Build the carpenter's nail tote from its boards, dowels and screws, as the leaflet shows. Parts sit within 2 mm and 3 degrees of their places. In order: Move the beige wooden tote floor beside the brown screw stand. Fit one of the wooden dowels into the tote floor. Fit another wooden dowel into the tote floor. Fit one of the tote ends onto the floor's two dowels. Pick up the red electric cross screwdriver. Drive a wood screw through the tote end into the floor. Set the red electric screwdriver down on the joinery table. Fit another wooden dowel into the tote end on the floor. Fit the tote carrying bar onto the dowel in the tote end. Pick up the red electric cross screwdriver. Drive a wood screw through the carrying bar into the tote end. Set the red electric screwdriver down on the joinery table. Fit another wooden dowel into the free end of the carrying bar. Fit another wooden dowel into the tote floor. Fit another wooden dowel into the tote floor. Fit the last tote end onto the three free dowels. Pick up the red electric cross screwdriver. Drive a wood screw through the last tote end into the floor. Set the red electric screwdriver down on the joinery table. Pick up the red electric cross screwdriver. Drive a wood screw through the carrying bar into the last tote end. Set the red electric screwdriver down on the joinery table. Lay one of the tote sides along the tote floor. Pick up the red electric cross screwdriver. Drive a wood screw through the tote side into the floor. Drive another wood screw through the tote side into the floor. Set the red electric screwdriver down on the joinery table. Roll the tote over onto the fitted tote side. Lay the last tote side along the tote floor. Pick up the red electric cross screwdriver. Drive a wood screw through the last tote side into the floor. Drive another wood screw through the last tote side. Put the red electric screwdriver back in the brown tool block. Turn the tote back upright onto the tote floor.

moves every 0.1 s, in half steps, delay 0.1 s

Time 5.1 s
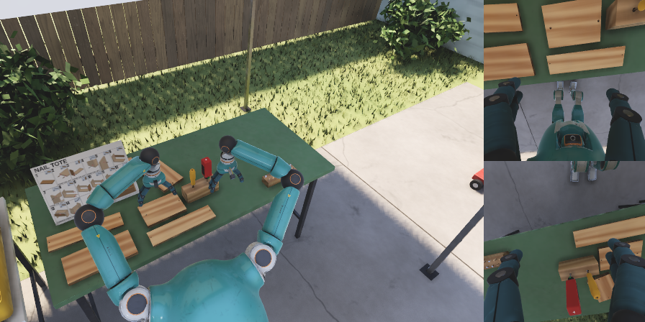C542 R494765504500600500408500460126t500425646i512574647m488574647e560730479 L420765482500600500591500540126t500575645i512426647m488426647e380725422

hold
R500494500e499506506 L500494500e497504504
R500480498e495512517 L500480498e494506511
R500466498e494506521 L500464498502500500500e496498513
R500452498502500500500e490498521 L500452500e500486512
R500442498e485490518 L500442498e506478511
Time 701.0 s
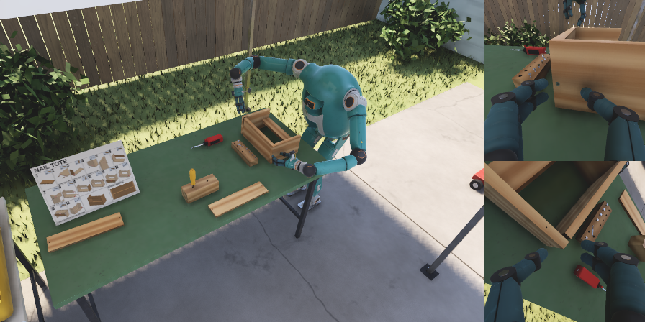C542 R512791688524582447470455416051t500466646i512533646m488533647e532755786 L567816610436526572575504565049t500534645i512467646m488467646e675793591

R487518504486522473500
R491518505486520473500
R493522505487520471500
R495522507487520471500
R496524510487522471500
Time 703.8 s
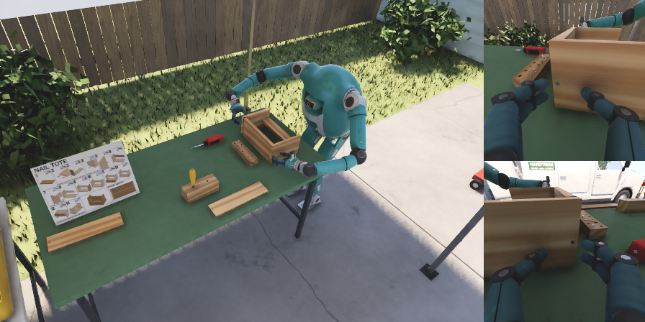C542 R515815695538525411408496460051t500466646i512533646m488533647e547787797 L567816610436526572575504565049t500534645i512467646m488467646e675793591

R502496488 L500500502
R502498486 L497500504
R502500488 L497500506
R501500492 L497500504
hold
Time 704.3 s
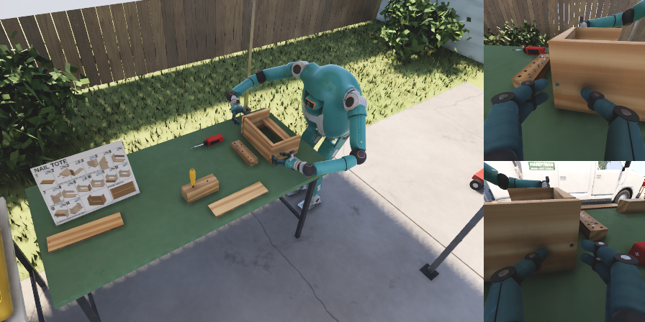C542 R516815693538525411408496460051t500465645i512533646m488533647e547787796 L567816610436526572576504565049t500534645i512467646m488467646e675793591

hold
R503498496t500501500 L500500500
R503498492 L497500504
R506498491 L497500506t500500501
R506498489 L494500509t500501501
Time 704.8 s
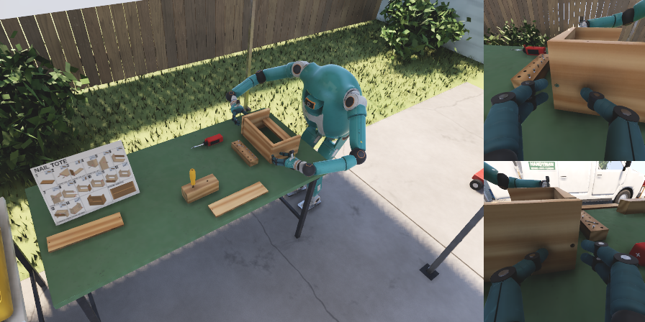C542 R516815692538525411409496460049t500467645i512533646m488533647e547787796 L567816610436526572576504565049t500533645i512467646m488467646e675793591

R506498487 L492500513
R506498487t500498501
R506498487
Lt500503502
Rt500496502 L492500513502498500500t500504502
Rt500495502
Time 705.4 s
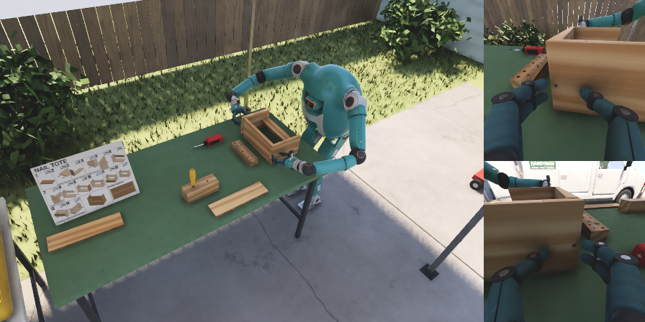C542 R516815692539526411409496459047t500469645i512533646m488533647e547787795 L567816611437526573576504565047t500532645i512467646m488467646e674793591

Rt500494502 Lt500505502
hold
R511498482t500493502 L489500518t500506502
R514498476 L486500524
R517498472t500492502 L483500530t500507502
R520498469 L480500535
R520498469t500490502 Lt500509502
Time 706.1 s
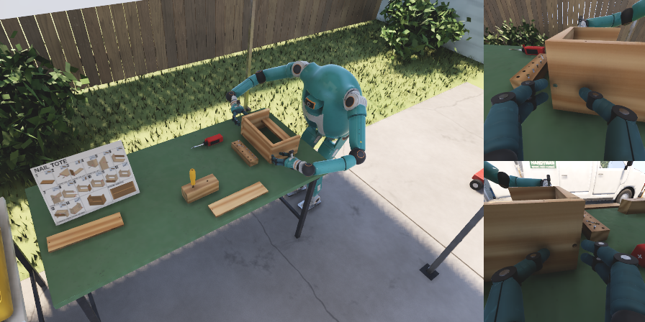C542 R517815691539526412409496459047t500469644i512533646m488533647e546787795 L567816611437526573576504564046t500530644i512467646m488467646e674793591

R518498469t500489503 Lt500511503
Rt500487504 L480498531t500513503
Rt500486504 Lt500514504
Rt500485504 Lt500516504
Rt500485504 Lt500517504
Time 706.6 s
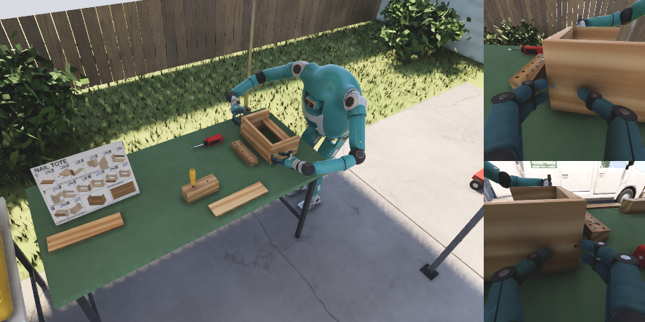C542 R516815691540526412409496458046t500470644i512533646m488533647e546787794 L566816611437526573577504564045t500529644i512467646m488467646e674793591

Rt500484504 Lt500518504
R519498473t500483504 L482498531t500519504
R516498476t500483504 L487498526t500519504
R513498482t500482504 L490498521t500520504
R510500488 L493500515
R510500491t500485502 L498500512
R507500495t500489501 L501500506
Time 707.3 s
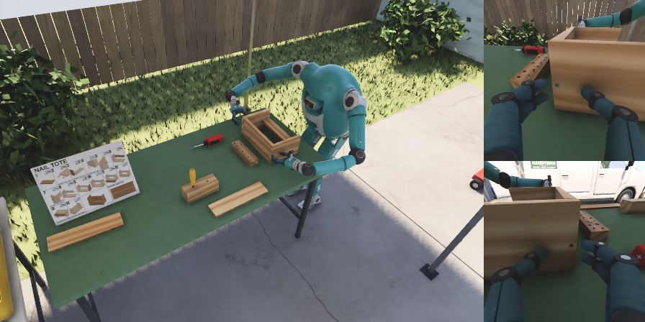C542 R516814692540526412409496458055t500462647i512533646m488533647e546787795 L567816610437526573576504564053t500537647i512467646m488467646e674793591

R504500501t500492500 L502500502t500511501
Rt500496500 L502500502t500507500
Rt500499499 Lt500502499
Rt500502499 Lt500498499
Rt500504499 Lt500496499
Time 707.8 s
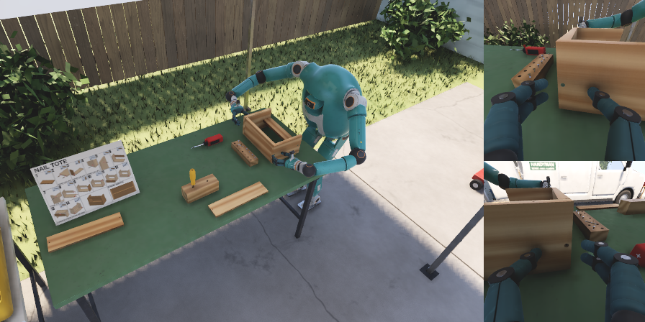C542 R516814692539525411409496459060t500456647i512533646m488533647e547788795 L567816610436526573576504565061t500545647i512467646m488467646e675793591

Rt500506499 Lt500494499
Rt500507499 Lt500492499
Rt500507499 Lt500492499
Lt500493499
R497496506 Lt500496500
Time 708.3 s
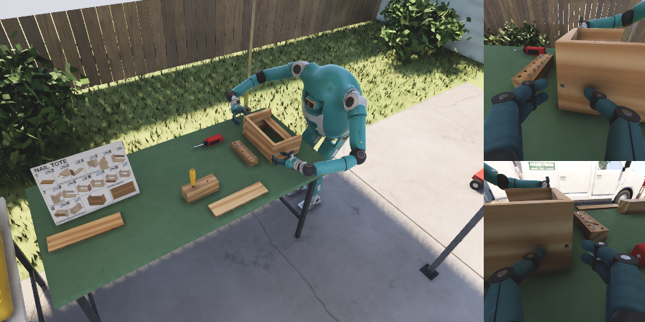C542 R516814692538525411409496460052t500464646i512533646m488533647e547788796 L567816610436525572576504565052t500537646i512467646m488467646e675793591

R491486517
R492474523506500503500
R502462523515496507500
R515454519523492510500e483428530
R521450518527492511500
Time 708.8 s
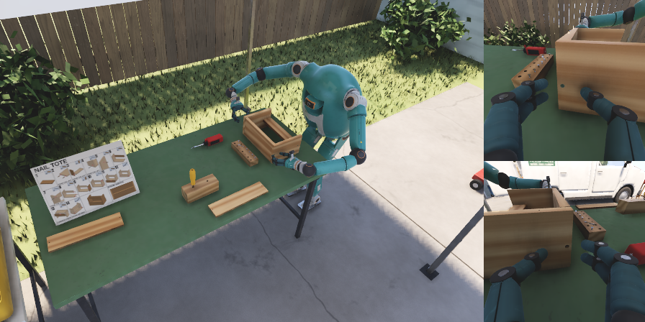C542 R516808696539533414409496458051t500465645i512533646m488533647e545778801 L567816610436525572575504566049t500534646i512467646m488467646e675793591

R526450517529492511500
R526448517528492513500 L500498500
R526452517528492513500
R526450515529490511500
R524454514527492511500
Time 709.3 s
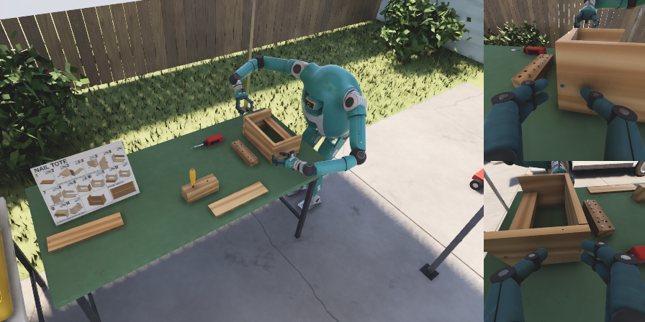C542 R523796701539558429413498451051t500465645i512533646m488533647e542758805 L567816610436525572575504566049t500534646i512467646m488467646e675793591

R520462512523494510500
R515474509515496507500
R505488505
hold
hold
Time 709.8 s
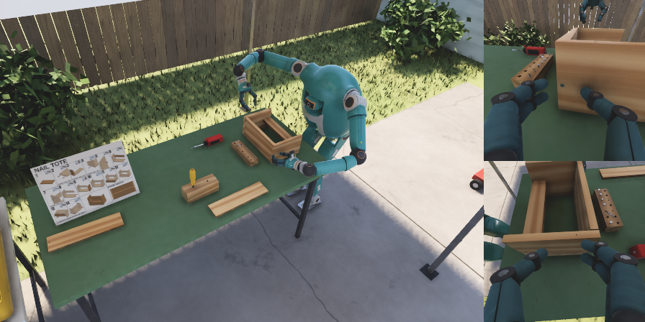C542 R527789704537570440415500447051t500465645i512533646m488533647e542751805 L567816610436525572575504566049t500534646i512467646m488467646e675793591

hold
R489516492492502497500 L495500491
R476536486483504491500 L489500482
R465554480474506487500 L479502478500502500500
R457562476468508486500 L473502481
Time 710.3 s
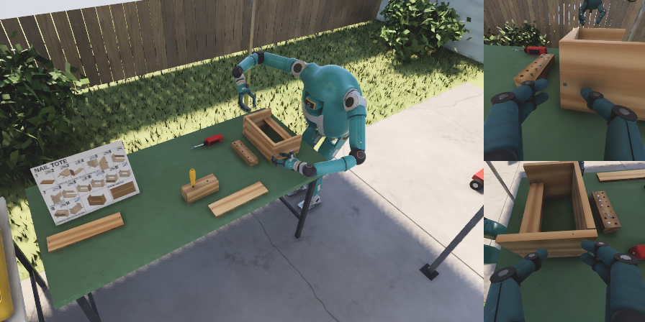C542 R523794702539563433414499449051t500465645i512533646m488533647e541760803 L566816607436525572576504565049t500534646i512467646m488467646e671793591

R456566474466510486500 L477500490
R456566474466510486500e505586468 L486500502
R458566475468510486500 L493500503
R462562473470510487500
R478546472477508490500
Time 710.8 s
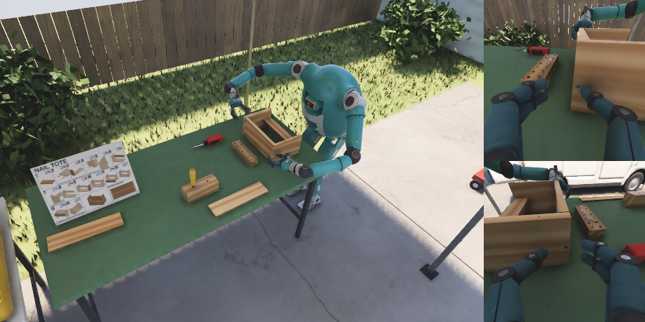C542 R511810694540534415410497457051t500465645i512533646m488533647e543783793 L561816606436525573576504565049t500534646i512467646m488467646e667793592

R495524473489504496500
R503508482496502499500
hold
R500500500
hold
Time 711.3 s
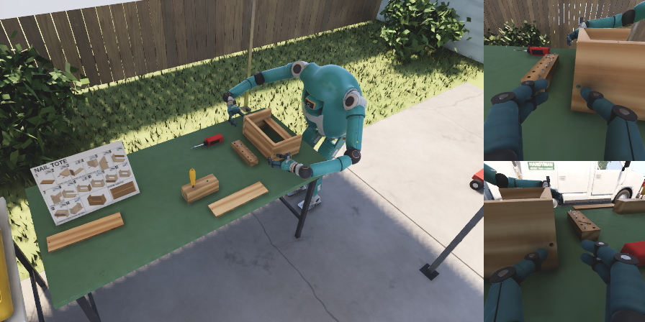C542 R510815690538525411409496460051t500465645i512533646m488533647e544788790 L562816606436525573576504565049t500534646i512467646m488467646e667793592

hold
R501498494 L498500502
R502496490 L497500504
R504496489 L497500506
R504498490
hold
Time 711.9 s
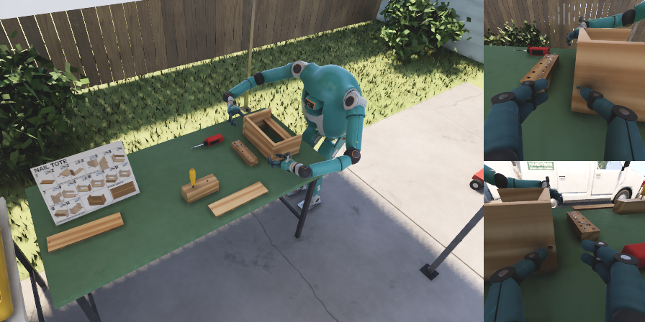C542 R510814688538525411409496460051t500466645i512533646m488533647e544788789 L561816607436525573576504565049t500533646i512467646m488467646e667793592

Lt500501499
hold
Lt500502500
L498500502
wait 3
R503500494 L497500506
R505500493t500500501 L496500510t500501501
R508500489 L494500513
R509500485 L491500515t500502501
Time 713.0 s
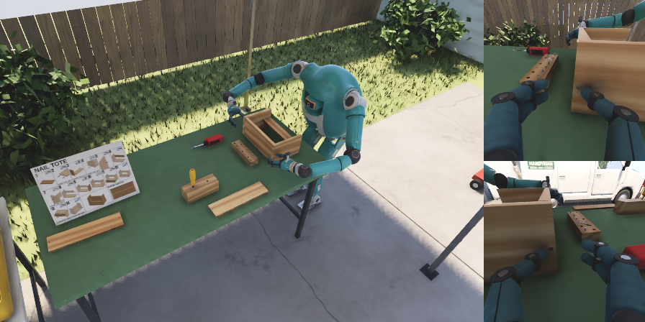C542 R511814688538526411409496459049t500467645i512533646m488533647e543788789 L561816607437526573576504565049t500533645i512467646m488467646e667793592

L489500514
Rt500497501 Le496496499
Rt500496501 Lt500504502
Rt500495502 Lt500505502
Rt500494502
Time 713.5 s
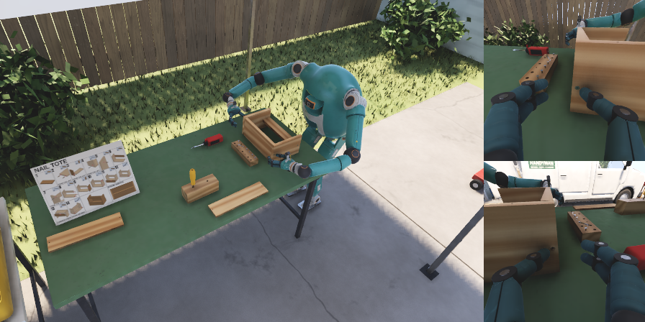C542 R511814687539526412409496459047t500469645i512533646m488533647e543788788 L561816607437526574577504564048t500532645i512467646m488467646e666792591

Lt500506502
R509500485t500493502
R511500482t500492502 L489500518t500507502
R514500478 L486500524
R517500472t500491502 L483500528t500508502
R520500469t500490502 L480500531
Rt500489503 L480500531
Rt500488503 L480500531t500510503
R517500470t500487503 L480500531502496500500
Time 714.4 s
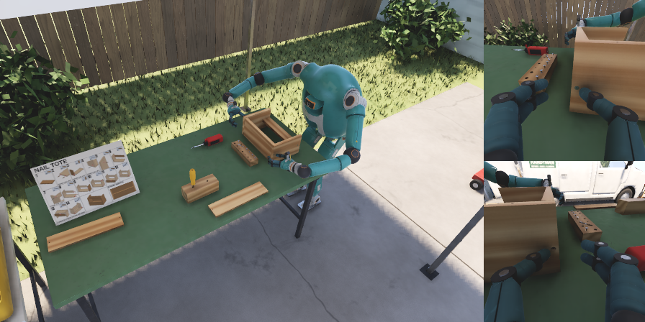C542 R511814687540527412409496458046t500470644i512533646m488533647e543788788 L561816607438526574577504563047t500531644i512467646m488467646e666792591

Rt500486504 Lt500511503
Rt500486504
Rt500485504 Lt500512503
Rt500484503 L481500529t500513504
R516500476t500484503 L484500524
R513500482t500483503 L489500518t500514504
R508500487t500483503 L494500513
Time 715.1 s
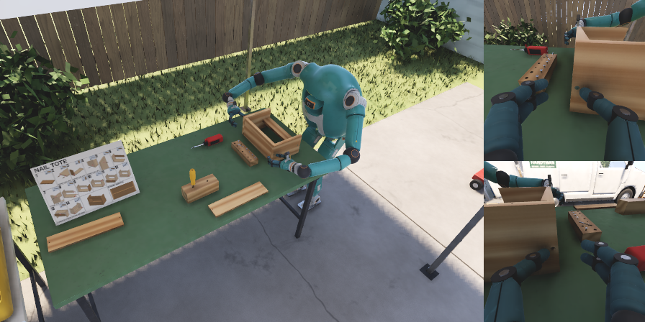C542 R511814687540526412409496458048t500468645i512533646m488533647e543788788 L561816607438526574578504563048t500533645i512467646m488467646e666792591

R508500491 L497500508
R505502497 L500502502
R502502500t500491501 L504502499
R502502500t500495501 Lt500505500
Rt500499500 Lt500501499
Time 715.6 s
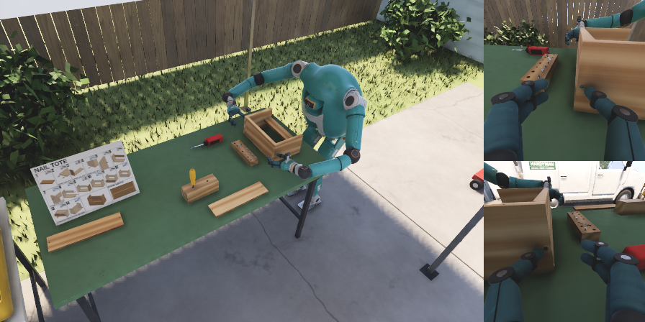C542 R510814688539525412409496459060t500456647i512533646m488533647e543788788 L562816606438526574577504564059t500543648i512467646m488467646e667792591

Rt500502500 Lt500498498
Rt500503499 Lt500496498
Rt500505499 Lt500495498
Rt500506499 L500500498t500494499
Rt500506499
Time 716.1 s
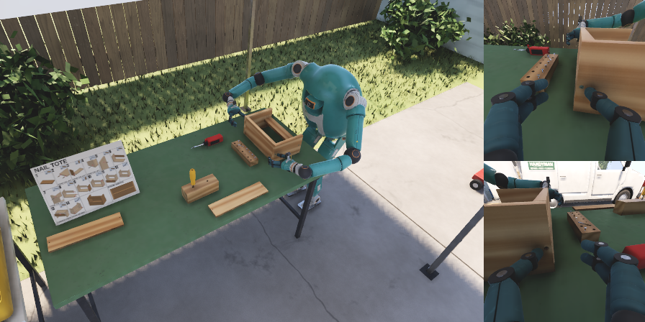C542 R510814688538525411409496459057t500459647i512533646m488533647e544788789 L562816606437526573576504565054t500539646i512467646m488467646e667792591

Rt500506499 Lt500496500
R505500509 L510500502t500498500
R511500518 L526500504
R526500529e514490539 L542500515
R543500534e521488554 L552500527
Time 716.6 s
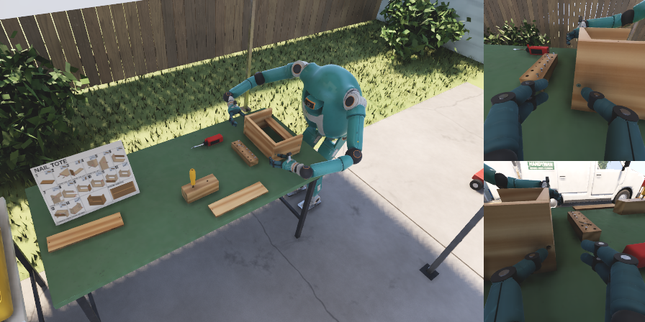C542 R512814690538525411409496460050t500466646i512533646m488533647e545787793 L565816607437526573576504565050t500535645i512467646m488467646e673793591

R553500535e529490558 L557498534
R555500536e533490556 L559500536
R555498536e538498551 L559500534
R555502534e543506548 L559502534
R555500534 L557498534
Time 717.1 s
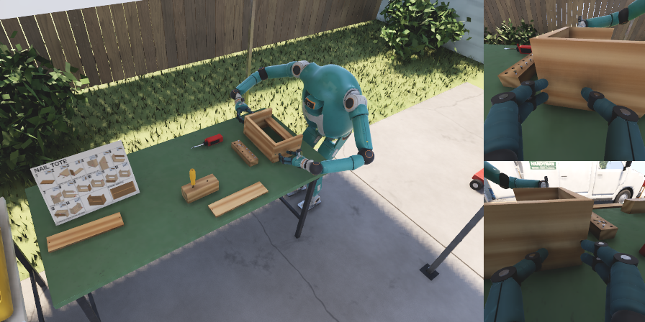C542 R526814700538526411408496460050t500466646i512533646m488533647e555786808 L581816616436526573576504565050t500535645i512467646m488467646e691791592

R555500536 L553498531
R548500530 L538500527
R538500525 L519502521e520494501
R522500514 L504500513
R507500505
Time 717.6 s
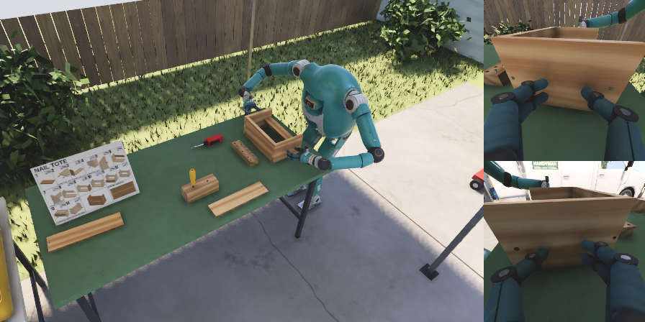C542 R539814708538526411408496460050t500466646i512533646m488533647e562783818 L591816624437526573576504565050t500535645i512467646m488467646e700790593

hold
R500500500500500500500
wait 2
R503502494
R506502489 L498500502
R507500485 L497500504
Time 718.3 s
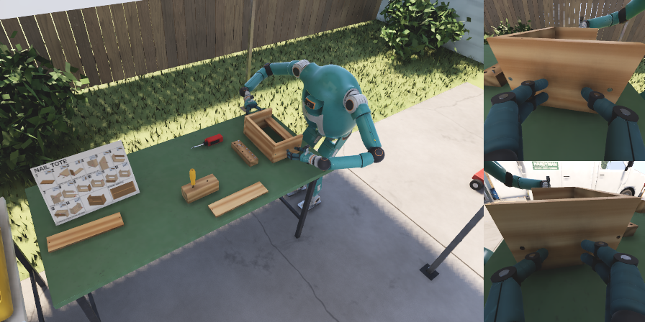C542 R539815708538525411408496460050t500466646i512533646m488533647e562784817 L590816624437526573576504565050t500535645i512467646m488467646e700790593

R506500487 L497500506
hold
Rt500499500
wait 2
R503500494 L497500504
R506500491 L495500507
R506500487 L494500511
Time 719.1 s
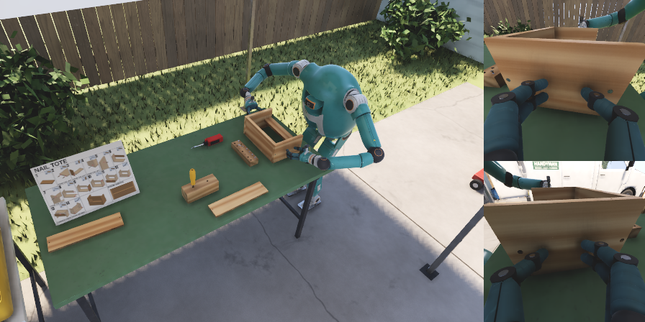C542 R540815706538526411409496460050t500467645i512533646m488533647e562784817 L590816625437526573576504564049t500534645i512467646m488467646e700790593

R509500485t500498501 L492500513
hold
Rt500497502 Lt500502502
Rt500496502 Lt500503502
Rt500495502 Lt500505502
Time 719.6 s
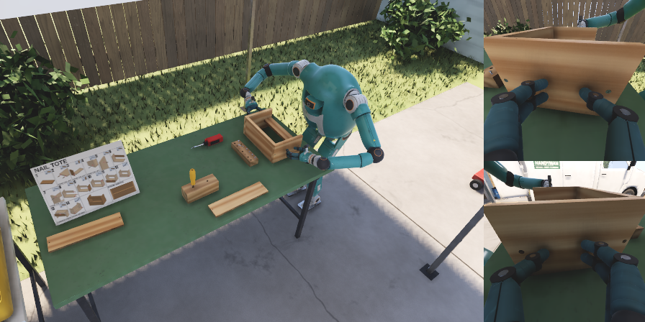C542 R541815705539526412409496459048t500468644i512533646m488533647e561784816 L590816625438526574577504564046t500531644i512467646m488467646e699790593

Lt500506502
Rt500494502 L492500513
R506500487 Lt500507502
R509500483t500493503 L489500516t500508503
R514500480 L486500522t500509503
R517500474t500493503 L485500526t500510503
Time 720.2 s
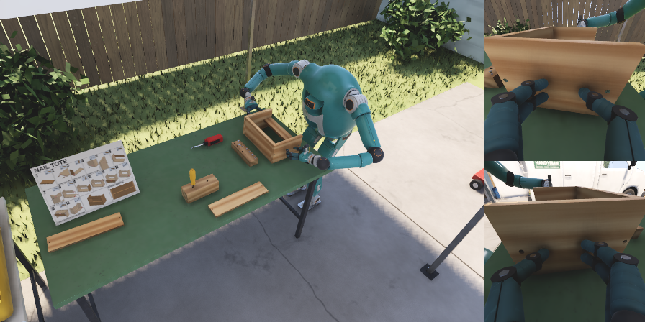C542 R541814705539526412409496458047t500469645i512533646m488533647e561784816 L590816625438526574577504563046t500530644i512467646m488467646e699790593

R517500470t500491503 L483500530t500511503
L483500530t500513503
Rt500488503 Lt500515504
Rt500487503 Lt500517504
Rt500486503 Lt500519504
Rt500485503 Lt500520505
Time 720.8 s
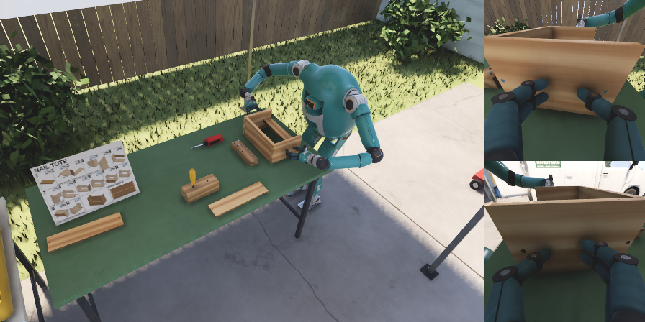C542 R541814705540526412410496458046t500470644i512533646m488533647e561784816 L589816625438527574578504563043t500527643i512467646m488467646e698790592

Rt500484503 L487500530t500521505
Lt500522504
Rt500484503 Lt500523504
hold
R521502471 L484500534
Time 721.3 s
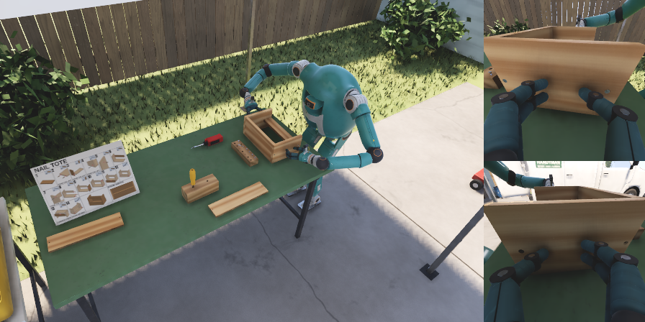C542 R540814705540527412410496457050t500466644i512533646m488533647e561784815 L589816625439527574578504563048t500532644i512467646m488467646e698790592

R524502468 L481500537
R524502466 L481502539
R500500500500500500500t500486504i500501501m500501500 L500500500500500500500
Lt500517503
Rt500496501i500501500 Lt500505500
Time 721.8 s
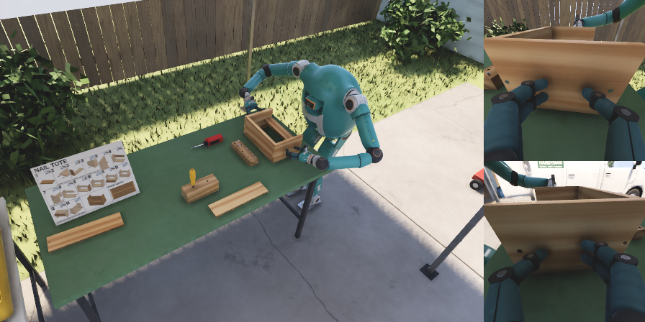C542 R540814706543527414411496454061t500456647i512534647m488533647e560785815 L590815624441527576580504560062t500547648i512467646m488467646e697790592

Rt500507499 Lt500490499
Rt500509499 Lt500487498
Rt500510498 Lt500485498
Rt500509498 Lt500487498
Rt500508498 Lt500489498
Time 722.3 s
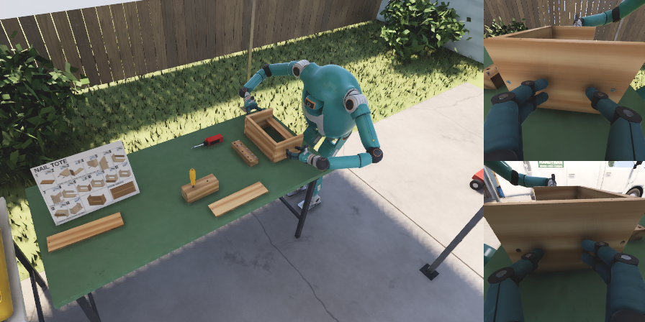C542 R541814705542527413410496456056t500461646i512534646m488534647e560785815 L590816625440527575579504561053t500538646i512467646m488467646e698790592

R498500500t500506499 L498500500t500493499
R497500504 L501500496
R497500508t500500501 L503500492
R495500507t500498501 L506500491t500502501
R495500507t500497500 L506500491t500504501
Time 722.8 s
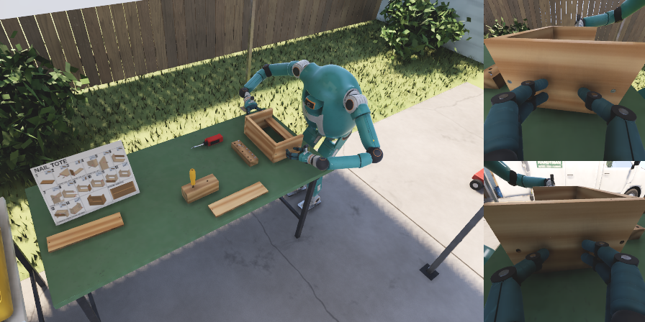C542 R540814706541527413410496457050t500467645i512534646m488534647e561784816 L590816624439527575578504562045t500529644i512467646m488467646e698790592

R495500507t500498500 L506500491t500505501
hold
R499500504
L500502498
hold
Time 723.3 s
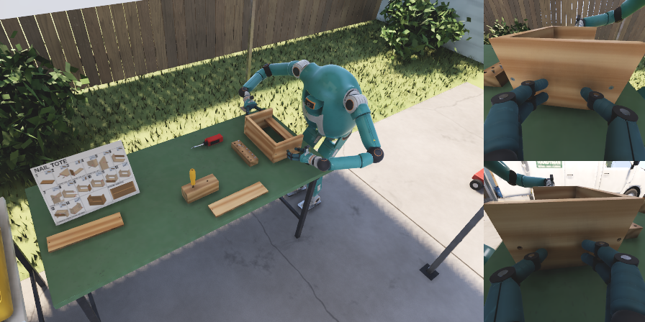C542 R539814707541527413410496457052t500465645i512534646m488534647e561784816 L591816622439527575578504562050t500534645i512467646m488467646e699790592

L500500500
hold
hold
L500500502
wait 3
R492488511t500501500i500499500m500499500
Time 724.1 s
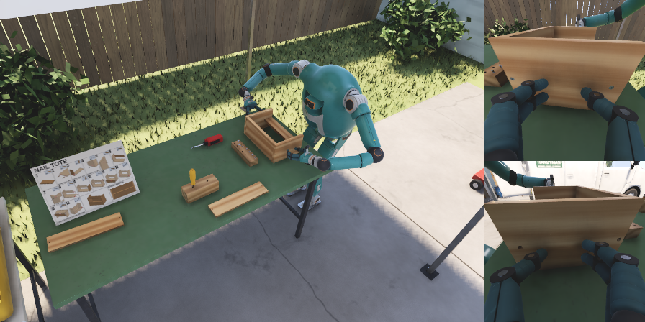C542 R539814707541527413410496457052t500465645i512534646m488534647e561784816 L591816622439527575578504562050t500534646i512467646m488467646e699790592

R482472519504500501500
R480458511515498507500
R480446497527496511500
R480442486532494514500
R478440484534494514500e451408477
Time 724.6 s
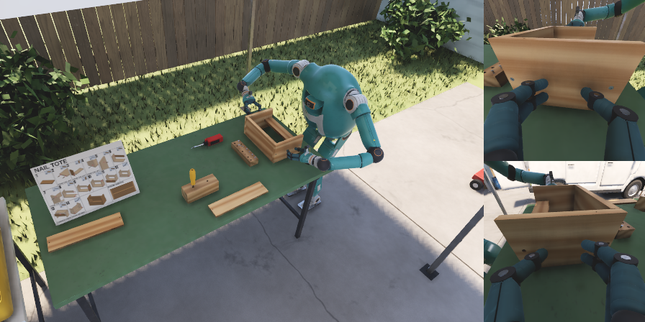C542 R535805709540541418411497455051t500466645i512534646m488533647e554769816 L591816623439527575578504562050t500534646i512467646m488467646e699790592

R478440484534494514500e454416470
R480442484532494514500
R484448485528496513500
R486458487523498510500
R491476494513498506500
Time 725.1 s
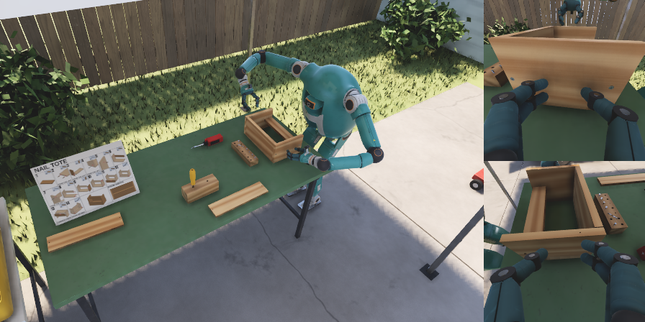C542 R530791705537567436413500450051t500466645i512534646m488533647e544753808 L591816622439527575578504562050t500534646i512467646m488467646e699790592

hold
hold
R500500500500500500500
hold
R498500502 L498500498
R486502512496500499500 L492504488
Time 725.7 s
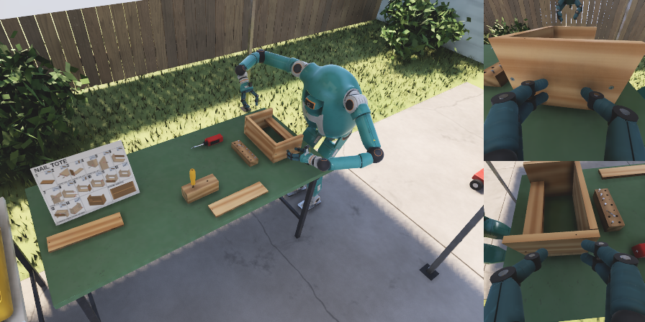C542 R529789705536570439414500449051t500466645i512534646m488533647e543753807 L591816622439527575578504562050t500534646i512467646m488467646e699790592

R472504524492502497500 L481510481
R451508538487504494500 L466516474
R437512548481504493500 L450518469500498500500
R431524545477506492500 L445520468
R436538532475506490500 L444522470500498500500
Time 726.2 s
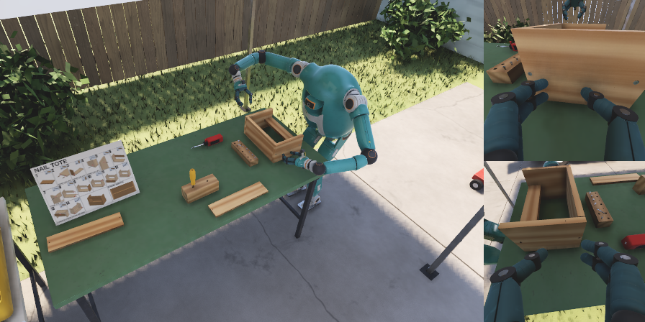C542 R515791714537559428412498452051t500466645i512534646m488533647e546758810 L581820615439527574578504563050t500534646i512467646m488467646e687794592

R448556505473506489500 L445520468e439510502
R465572482471508489500 L447520469502496500500e439506502
R483578459475508490500 L449520469
R499578445481506493500e499572459 L454518474
R509574437485504495500 L466512486
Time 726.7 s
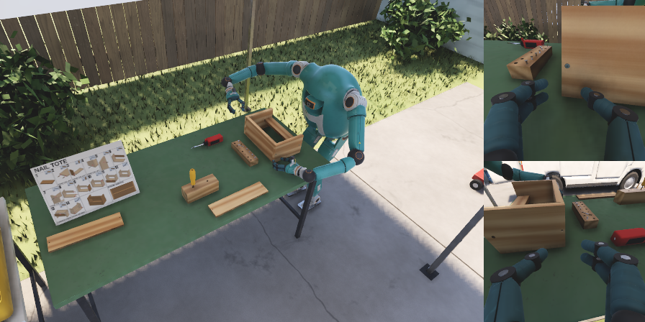C542 R507809708538537415409496458051t500466645i512534646m488533647e546779801 L567825607437525574577503564050t500534646i512467646m488467646e670796593

R513572435487504494500 L480506499
R514566440489504494500 L491502503
R513554447489504496500
R515536458
R514516468498502500500
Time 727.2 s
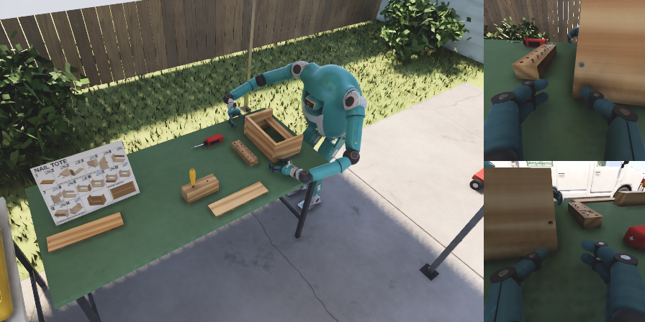C542 R511824692537526411408496461051t500466645i512534646m488533647e548794790 L564826607437526573576503564050t500534646i512467646m488467646e667796594

R507502483
hold
R500500500
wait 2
R503498496 L500500502
R504496490 L497500504
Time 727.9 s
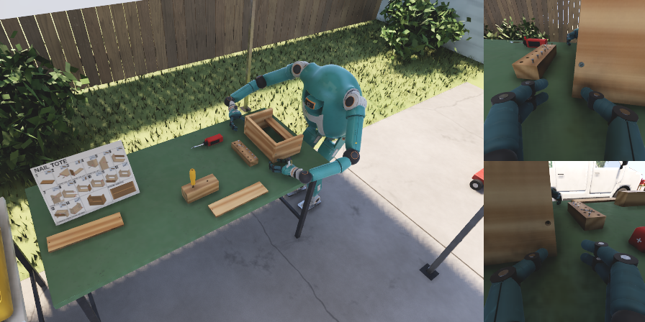C542 R512825690536526410408496462051t500466645i512534646m488533647e548794789 L564826607437526573576504564050t500534646i512467646m488467646e668796594

R504498490 L497500504
R503500492 L497500504
R503500496
hold
hold
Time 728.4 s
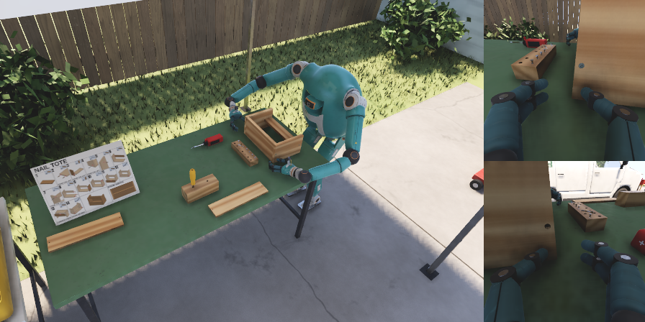C542 R513824689536526410408496461050t500466645i512534646m488533647e548795789 L563826607437526573576504564050t500534646i512467646m488467646e667797594

R503498494 L497500504
R503500492 L495500507
R506500489 L492500511
R506498487t500499501 L492500513
R506498487t500498501 L492500513
hold
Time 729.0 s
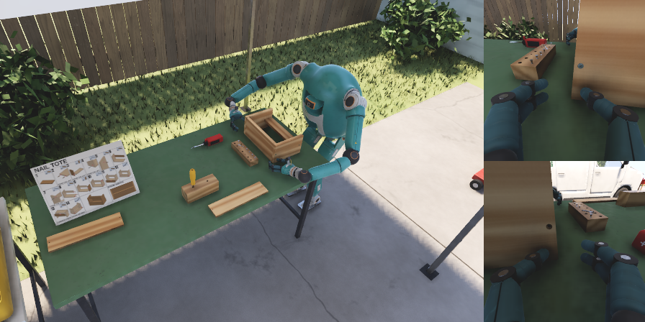C542 R513824688537526411408496461048t500468645i512534646m488533647e548795788 L563826608437526574577504564048t500533645i512467646m488467646e667797594

Rt500496502
Rt500495502 Lt500503501
Rt500494502
Rt500493502 Lt500504502
hold
R508500487t500492502 L492500513t500505502
R511500484t500492502 L489500516
R514500480t500491502 L488500522
R517500474 L485500526t500506502
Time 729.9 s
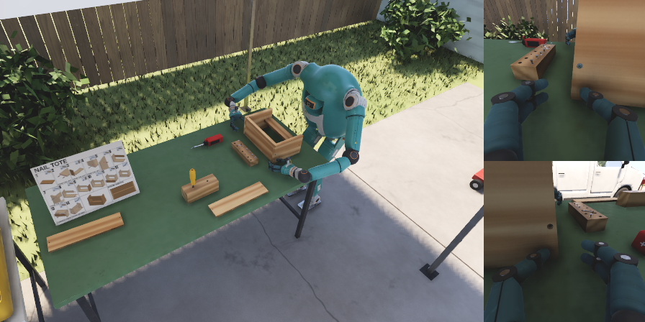C542 R513824688537526411408496461047t500469645i512534646m488533647e547795788 L563826607438526574577504564048t500532645i512467646m488467646e667796594

R517500472t500490502 L483500530t500507502
R517500472t500489502 L481500529
Rt500487502 Lt500509503
L483498530502496502500t500511503
Rt500486503
